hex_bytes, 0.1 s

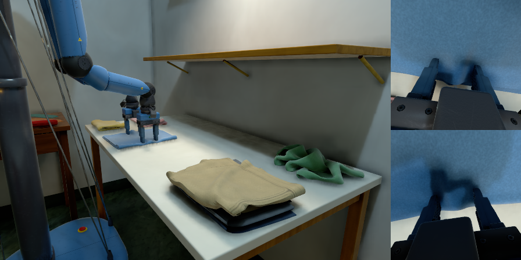R -213 329 1122, 0 100 0, 81 0 58, 57. L -319 330 1271, 0 100 0, -81 0 -58, 56. Base. Camera 350, 0 25 97, 100 0 0

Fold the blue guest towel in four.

8008008008008008008078008008008008008007E0800800800
